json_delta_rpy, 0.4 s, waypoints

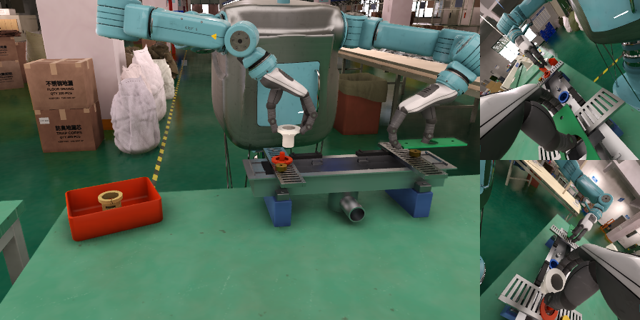R 422 -120 196, 0 0 -100, 31 95 0, 46, tips 15 16 124, 22 77 125, 4 77 125. L 508 146 160, 0 -2 -100, 18 98 -2, 52, tips 15 -13 124, 21 -79 125, 4 -80 125. Base. Camera 1185 -457 438, -90 26 -36, 28 96 -1

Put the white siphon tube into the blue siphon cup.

{"right": {"position": {"x": 56.4, "y": 114.3, "z": -7.8}, "grip": 0.33, "thumb": {"thumb_x": 0.6, "thumb_y": 13.3, "thumb_z": -1.9}, "index": {"index_x": -0.5, "index_y": -9.7, "index_z": -1.6}, "middle": {"middle_x": 0.1, "middle_y": -4.8, "middle_z": -1.0}}, "left": {"position": {"x": 0.2, "y": 0.3, "z": -0.1}, "grip": 0.38, "thumb": {"thumb_x": 0.8, "thumb_y": -21.3, "thumb_z": -3.1}, "index": {"index_x": 0.4, "index_y": 12.1, "index_z": -1.1}, "middle": {"middle_x": 0.2, "middle_y": 8.1, "middle_z": -1.8}}}
